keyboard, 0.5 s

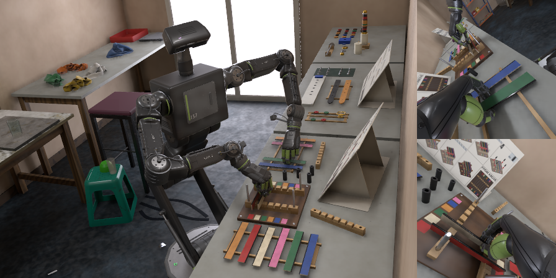R 94 987 1437, 7 100 -3, 93 -7 -35, 0, tips 15 38 124, 24 52 125, 5 52 126, -10 43 56, -22 42 51. L 237 1033 1740, 0 100 0, 40 0 92, 29, tips 15 -25 124, 24 -69 126, 6 -69 125, -10 -40 66, -22 -39 60. Base. Camera 1051, -6 45 89, 99 13 0

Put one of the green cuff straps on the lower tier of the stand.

R> f6 L> x19 thumb 1 -2 -1 index -1 3 -1 middle 0 1 -1 ring 0 -1 -2 little 1 0 -3
